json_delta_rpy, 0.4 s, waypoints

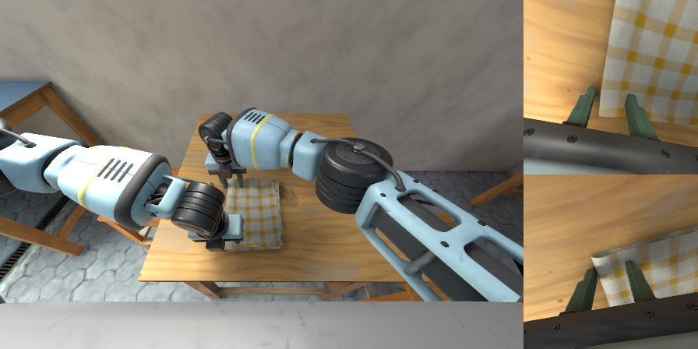R 546 96 766, -7 -5 -100, 1 -100 5, 42. L 363 92 767, 8 -6 -100, 1 -100 6, 43. Base. Head 0 52. Camera 208 0 1244, 62 0 -78, 0 -100 0

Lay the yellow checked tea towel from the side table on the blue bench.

{"right": {"position": {"x": -0.1, "y": 0.1, "z": -3.4}, "rotation": {"roll": -0.1, "pitch": -0.1, "yaw": 0.0}, "grip": 0.34}, "left": {"position": {"x": 0.7, "y": -0.1, "z": -2.3}, "rotation": {"roll": 0.1, "pitch": 0.0, "yaw": 0.0}, "grip": 0.33}, "base": {"forward": -0.1, "left": 0.1, "turn_left": 0.0}, "head": {"pan": -0.1, "tilt": -0.1}}
